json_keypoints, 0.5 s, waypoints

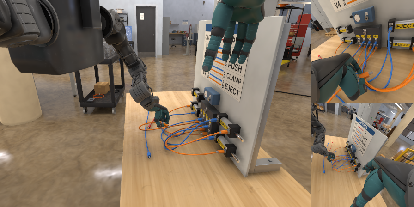R 512 -244 514, -17 7 -98, 39 92 0, 96, tips 15 -12 123, 21 106 124, 4 106 125, -13 107 122. L 330 167 115, 22 -17 -96, -39 -92 7, 0, tips 18 -36 106, 19 -58 107, 6 -44 63, -10 -42 56. Base. Camera 478 -629 575, -22 90 -38, 97 24 0
{"right": {"points": [531.5, -252.0, 631.7, 489.0, -297.1, 513.7, 534.2, -190.2, 513.6], "thumb": [15.0, -12.1, 123.1], "index": [21.1, 105.7, 124.2], "middle": [4.0, 106.3, 125.3], "ring": [-12.5, 106.7, 121.6]}, "left": {"points": [303.1, 187.4, 230.3, 325.7, 157.6, 115.9, 333.5, 176.0, 114.4], "thumb": [17.7, -36.4, 105.6], "index": [18.8, -58.3, 106.9], "middle": [6.4, -44.5, 63.3], "ring": [-9.9, -42.3, 56.3]}, "base": [0.0, 0.0, 0.000]}

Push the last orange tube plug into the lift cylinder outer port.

{"right": {"points": [531.7, -251.5, 631.3, 489.2, -296.7, 513.3, 534.4, -189.9, 513.1], "thumb": [14.9, -12.0, 123.1]}, "left": {"points": [302.8, 349.5, 282.2, 330.3, 316.2, 169.8, 332.1, 335.8, 166.2], "thumb": [20.1, -55.9, 92.7], "index": [22.5, -38.6, 93.9], "middle": [6.4, -44.6, 63.3], "ring": [-9.9, -42.4, 56.2]}}
